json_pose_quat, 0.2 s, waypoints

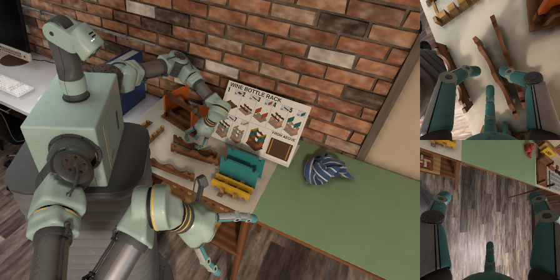R 408 -307 397, 61 26 -75, 56 -81 18, 142, tips 0 -82 147, 71 41 147, -71 41 147. L 350 366 103, -42 19 -89, 42 91 0, 39, tips 0 27 146, 24 -14 146, -24 -14 147. Base. Camera 323 -710 1020, 7 76 -64, 100 -4 6
{"right": {"position": [0.408, -0.307, 0.397], "rotation": [0.024, -0.882, -0.310, -0.354], "gripper": 0.142, "thumb": [0.000, -0.082, 0.147], "index": [0.071, 0.041, 0.147], "middle": [-0.071, 0.041, 0.147]}, "left": {"position": [0.350, 0.366, 0.103], "rotation": [0.231, -0.210, -0.949, -0.050], "gripper": 0.039, "thumb": [0.000, 0.027, 0.146], "index": [0.024, -0.014, 0.146], "middle": [-0.024, -0.014, 0.147]}, "base": [0.000, 0.000, 0.000]}

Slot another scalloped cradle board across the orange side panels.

{"right": {"rotation": [0.024, -0.882, -0.310, -0.355]}, "left": {"position": [0.353, 0.352, 0.078], "rotation": [0.228, -0.201, -0.952, -0.045]}}
